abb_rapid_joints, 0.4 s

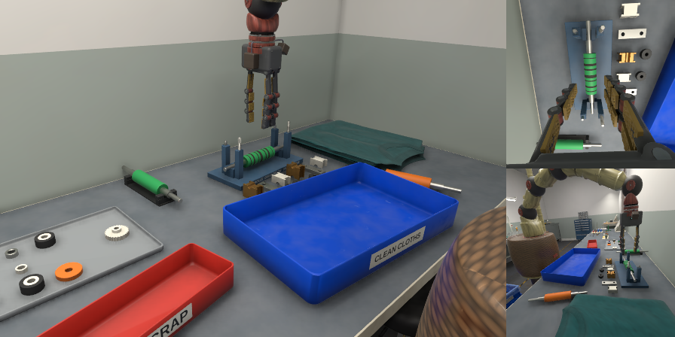R joints 12 50 17 51 0 61 -112, 799 -165 150, 1 0 -100, -98 -17 -1, 50. Torso joints 246. Base. Camera 28 470 434, 72 -58 -39, -62 -79 2
MoveAbsJ [12.2,49.6,17.5,51.0,0.1,61.2,-112.3], vmax, fine, tool0;
g_MoveTo 49.7;
Set_torso [245.5];
Set_base [0.0,0.0,0.0];

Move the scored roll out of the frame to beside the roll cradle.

MoveAbsJ [12.1,51.9,17.8,50.0,0.1,59.8,-112.2], vmax, fine, tool0;
Set_base [0.2,0.1,0.0];
